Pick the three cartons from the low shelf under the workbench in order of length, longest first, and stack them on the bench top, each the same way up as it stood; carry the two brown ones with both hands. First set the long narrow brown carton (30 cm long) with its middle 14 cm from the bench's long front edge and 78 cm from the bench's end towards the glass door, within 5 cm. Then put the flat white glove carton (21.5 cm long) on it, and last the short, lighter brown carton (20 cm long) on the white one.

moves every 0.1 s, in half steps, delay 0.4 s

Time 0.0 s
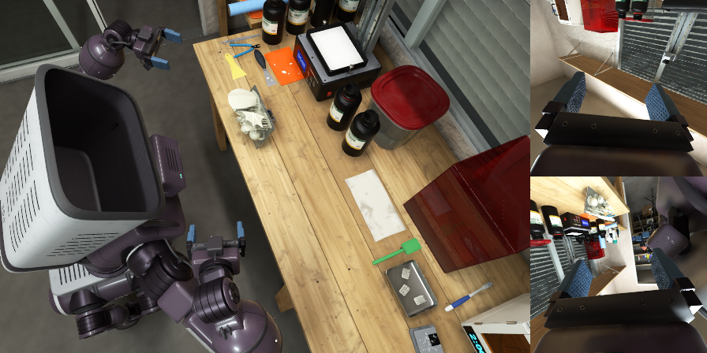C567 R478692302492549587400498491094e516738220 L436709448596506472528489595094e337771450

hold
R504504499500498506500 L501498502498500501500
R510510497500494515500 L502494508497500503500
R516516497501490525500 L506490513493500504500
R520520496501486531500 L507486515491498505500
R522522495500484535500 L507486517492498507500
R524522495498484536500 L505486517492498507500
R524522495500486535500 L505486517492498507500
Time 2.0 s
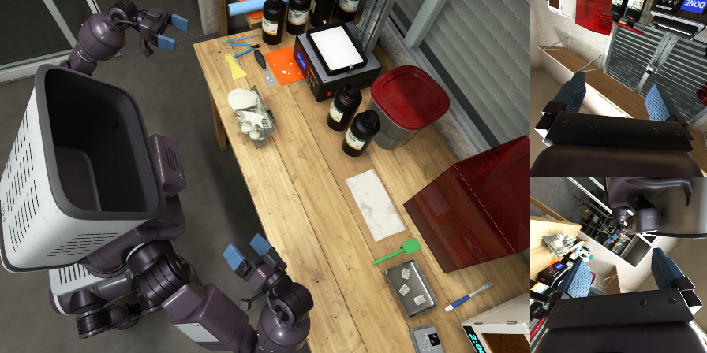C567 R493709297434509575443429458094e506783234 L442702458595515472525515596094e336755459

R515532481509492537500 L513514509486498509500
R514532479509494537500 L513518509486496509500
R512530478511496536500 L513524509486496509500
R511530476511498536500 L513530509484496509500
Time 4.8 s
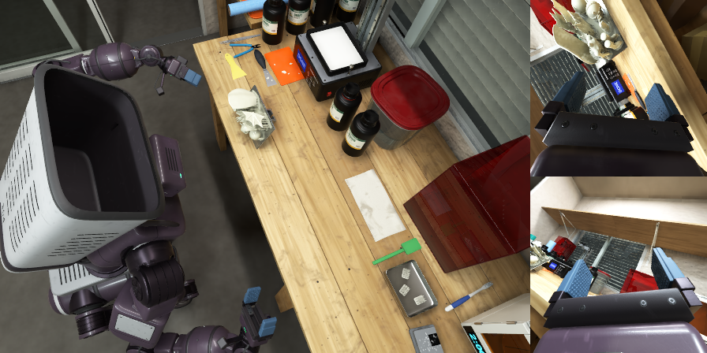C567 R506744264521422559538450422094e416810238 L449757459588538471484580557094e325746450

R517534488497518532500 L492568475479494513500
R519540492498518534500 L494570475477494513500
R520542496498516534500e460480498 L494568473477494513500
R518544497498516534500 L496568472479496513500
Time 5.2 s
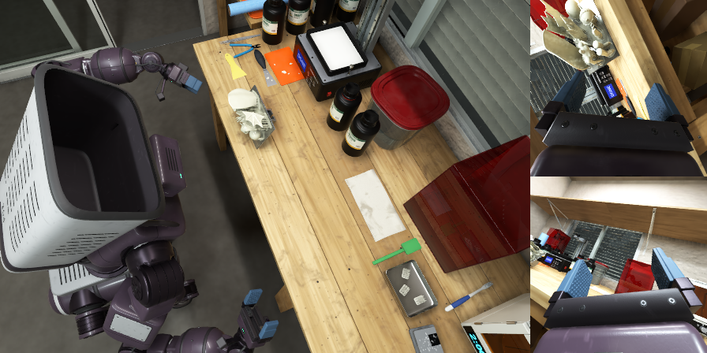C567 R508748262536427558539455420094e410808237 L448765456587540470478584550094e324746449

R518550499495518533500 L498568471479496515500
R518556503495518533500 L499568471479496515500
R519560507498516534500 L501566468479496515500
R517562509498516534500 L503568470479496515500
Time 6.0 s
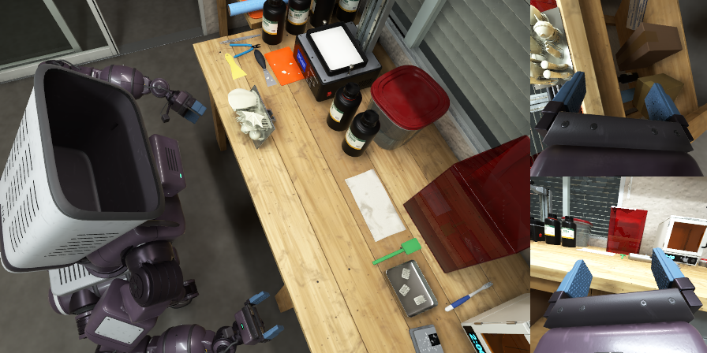C567 R516768262578457546536470411094e395799235 L447794444581546463459589520094e326747452

R502584535500512535500 L511564474484496515500
R498586540500510535500 L513562475486496515500
R491586547498508536500 L516558476487494512500
R486588550499506538500 L518554478487494512500
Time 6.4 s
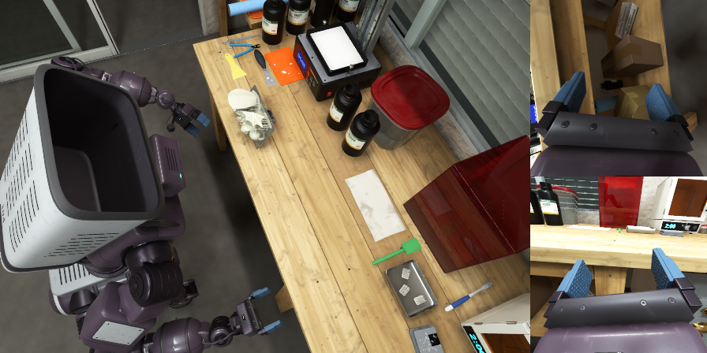C567 R518783266590477537532477408094e391796234 L448808438577549459449586506094e333749458

R483586553499506538500 L517550480489492512500
R480584556498504536500 L518546482491490511500
R477580555497500537500e528504477 L519540486490488509500
R473578554497498539500 L519534488492486507500
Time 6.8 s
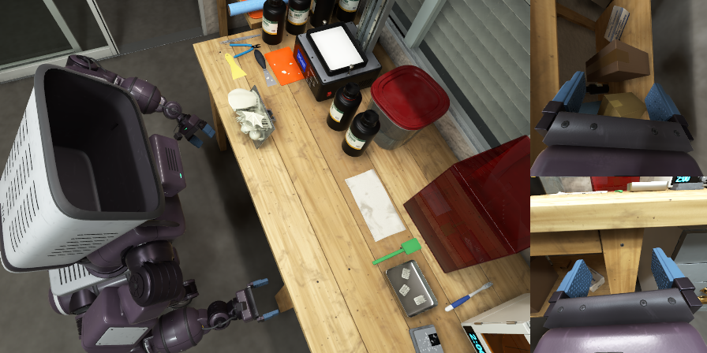C567 R517801275595501530530485406094e391796233 L452821432574552456441580495094e342754464

R472574551495496537500 L517530488494482506500
R471570549493494538500 L514526491495480506500
R473564542493492538500 L511520495495478504500
R475558535492490536500 L505518494497476503500
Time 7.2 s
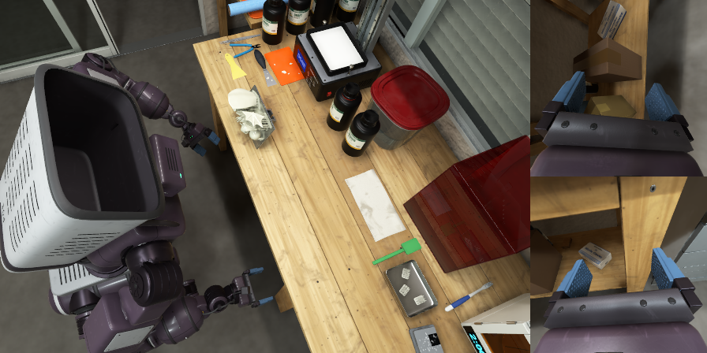C567 R512818286592527528531492405094e394797232 L456830429573554458436575484094e352757469

R475554527490490536500 L500516494497474505500
R479550521488490535500 L496514495500472506500
R483542514488488535500 L488514493501470510500
R489534504485488534500 L479512494504470511500
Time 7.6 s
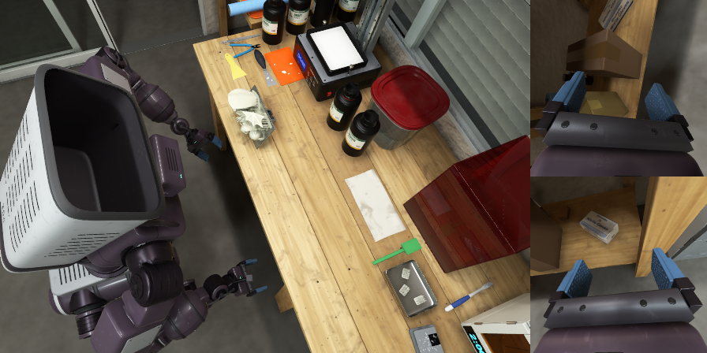C567 R507833296581551529536497407094e402798227 L459835427577554467437572471094e364755475

R493526498486488529500 L479510494504474511500
R494520500490490522500 L480508496503478510500
R496512499494494514500e536498487 L489504497
Re517498495 L495502497501496502500
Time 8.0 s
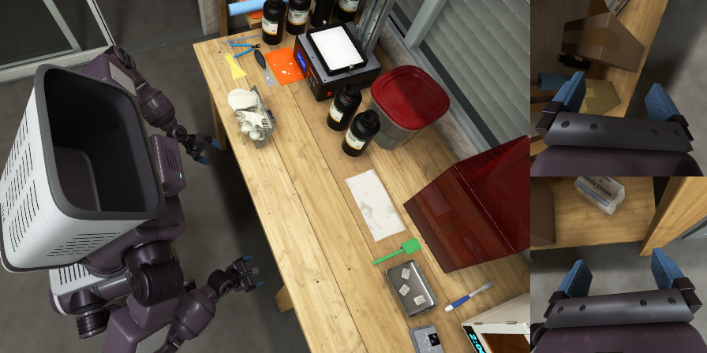C567 R502843299563572530543499410094e415800221 L457839426579559483440569459094e369756477

R500500500
hold
L502500501
L513498502505504496500
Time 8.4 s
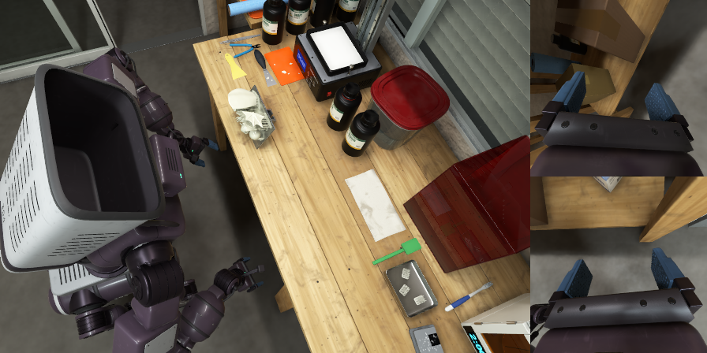C567 R501846299550582528548500413094e426799217 L454840425577563494442567453094e370758477

L526496504508510491500e516506504
L542496506513516488500
L551494509516522485500
L557490508518524482500
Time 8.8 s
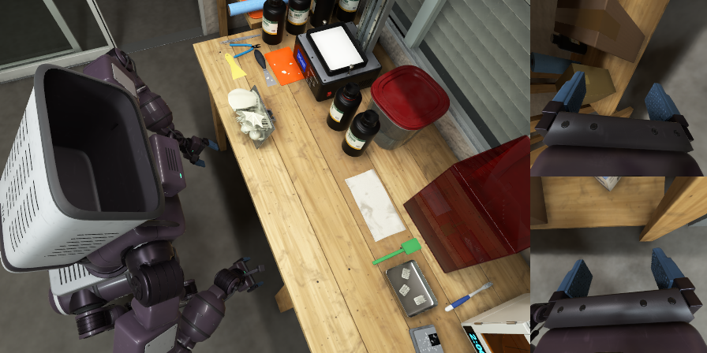C567 R501846299550582528548500413094e427799217 L454840425578563495442567453094e370758476

L557492508518524482500
L557492508518524484500
L555492508518524484500
L557492508518524484500
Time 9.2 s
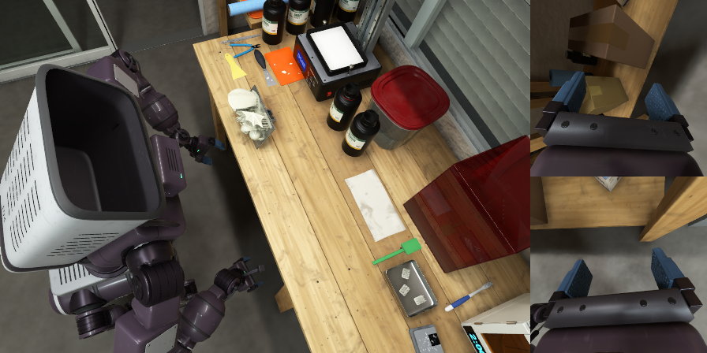C567 R501846299550582528548500413094e427800217 L463839426582556490444576467094e373760477

L559494507518524484500e524520497
L569494500516522485500e537526497
L579494491514518485500e551534495
L591498483511516488500
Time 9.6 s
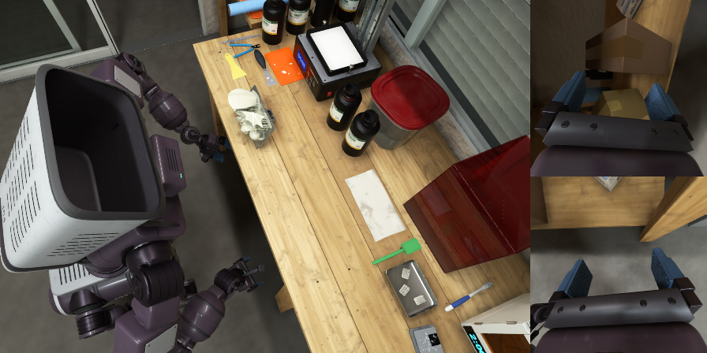C567 R501846299550582528548500413094e427800217 L475837428586547482450586487094e377764477

L596498479510514491500
L582498481508512493500
L559498486506508494500
L531500493
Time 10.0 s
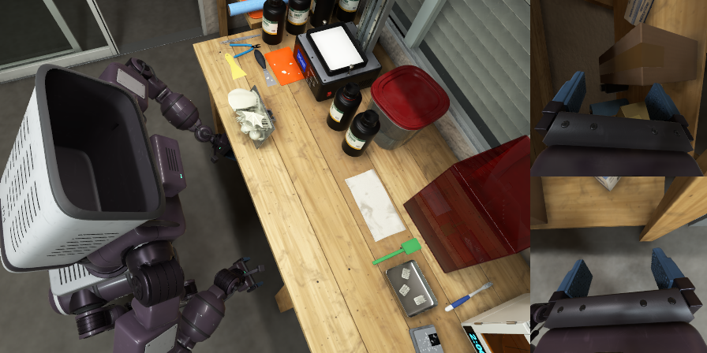C567 R501846299550582528548500413094e427800217 L490836427588540474459591504094e385769476

hold
hold
hold
hold
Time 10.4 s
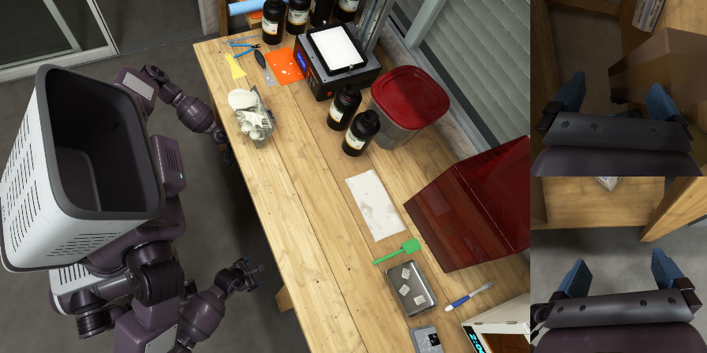C567 R501846299550582528548500413094e427800217 L506836423588537470465593512094e398776474

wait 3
L508504498499504498500
L515510493499508496500
L513524494
L505534496
L501534498500502500500
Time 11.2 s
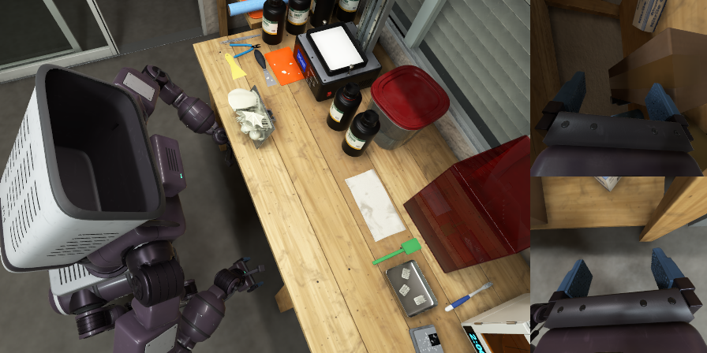C567 R501846299550582528548500412094e427799217 L506836423588537470465593512094e399776474

L500528500
L500526500
hold
hold
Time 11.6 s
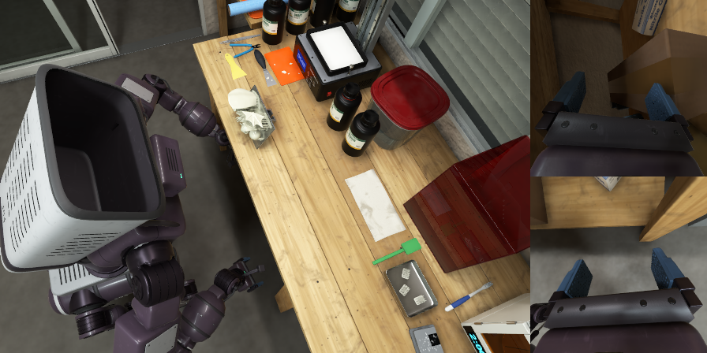C567 R501846299550582528548500413094e427800217 L508840422587536466467593513094e397785468

hold
L499518484502492501500
L497518470500484500500
L494518454498478501500
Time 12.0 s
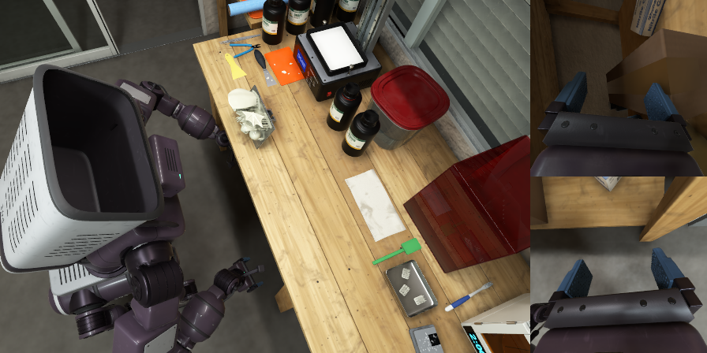C567 R501846299550582528548500413094e427799217 L508841422587535465467594513090e394789465

L491518442499474502500e538510493
L489520438499472502500e532524482
L489520438497474503500e519540467
L489520438497474503500
